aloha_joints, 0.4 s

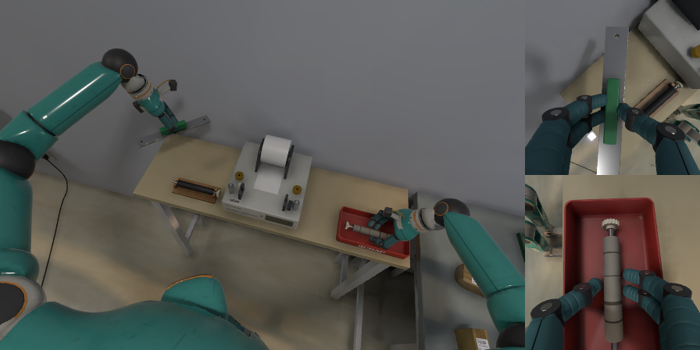R joints 60 72 -61 74 112 -65 5, 509 -361 805, 4 42 -91, 100 0 4, 25, tips 0 -22 145, 12 21 146, -12 20 146. L joints 72 64 -42 79 85 -86 74, 594 307 969, 21 -20 -96, -69 -72 0, 9, tips 0 13 145, 12 -14 147, -12 -14 146. Torso joints 466. Base. Camera 107 -89 1586, 54 12 -84, 27 -96 4
[1.265, 1.109, -0.735, 1.377, 1.475, -1.502, 1.294, 0.07, 0.000, 0.013, 0.145, 0.012, -0.014, 0.147, -0.012, -0.014, 0.146, 1.046, 1.251, -1.070, 1.287, 1.961, -1.138, 0.081, 0.20, 0.000, -0.022, 0.145, 0.012, 0.021, 0.146, -0.012, 0.020, 0.146, 0.466, 0.000, 0.000, 0.000]

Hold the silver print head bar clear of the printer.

[1.265, 1.110, -0.734, 1.378, 1.476, -1.503, 1.295, 0.00, 0.000, -0.018, 0.126, 0.012, 0.016, 0.131, -0.012, 0.014, 0.131, 1.112, 1.321, -1.080, 1.356, 1.993, -1.184, 0.132, 0.22, 0.000, -0.022, 0.145, 0.012, 0.022, 0.146, -0.012, 0.023, 0.146, 0.466, 0.000, 0.000, 0.000]
